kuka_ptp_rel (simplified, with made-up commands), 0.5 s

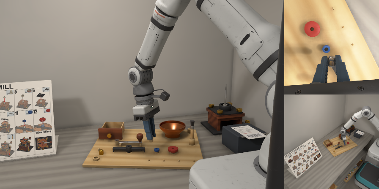R joints -25 42 105 -5 42 163, 513 199 84, -11 -12 -99, -72 69 0, 14. Torso joints 512. Base. Camera -391 449 488, 94 -23 -26, -25 -97 -3

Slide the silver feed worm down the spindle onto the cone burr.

PTP_REL {A1 10.82, A2 -4.83, A3 -1.55, A4 -1.68, A5 5.65, A6 -9.98}
GRIP(9.6)
